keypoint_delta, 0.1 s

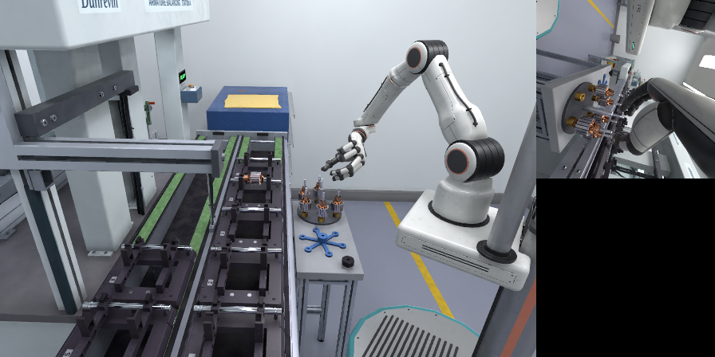R 246 562 1208, -85 41 -33, 32 -10 -94, 55, tips 21 28 176, 34 105 178, 9 104 178, -14 57 94, -30 56 84. Base. Camera 1494, 0 44 90, 100 -1 0

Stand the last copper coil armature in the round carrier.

R468441470525544511522537501t500500500i500500500m500501500r500501499l501500501 B500500500
